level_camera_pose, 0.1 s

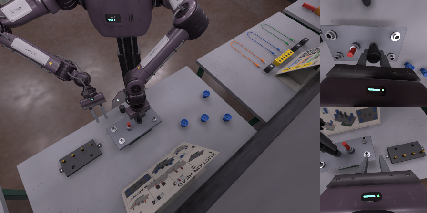R -248 765 339, 36 67 -65, -87 0 -49, 32. L -62 787 360, 0 100 0, 83 0 56, 33. Base. Camera 923, 6 88 48, 100 -6 0
R438691335536567435413500451032 L485697340500600500583500556033 B500500500

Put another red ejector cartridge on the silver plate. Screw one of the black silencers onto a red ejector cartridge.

R438691335536567436413500451032 L485697340500600500585500552045
